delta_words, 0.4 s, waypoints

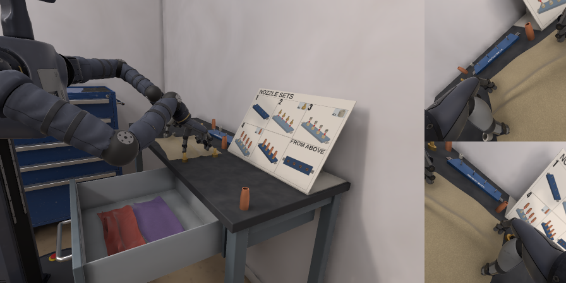R -57 320 935, 0 100 0, 89 0 46, 83, tips 15 -2 125, 24 96 126, 6 96 126, -10 40 66, -21 39 60. L -162 320 1138, -1 100 0, -89 0 -45, 84, tips 15 3 124, 24 -96 126, 6 -96 125, -10 -40 66, -21 -39 60. Base. Camera 1147, 1 30 96, 100 -3 0

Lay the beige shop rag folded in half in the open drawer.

R down 3 open 2t500499500i500500500m500501500r500500500l500500500 L down 4 open 1t500500500i500499500m500499500l500500500 B500500500
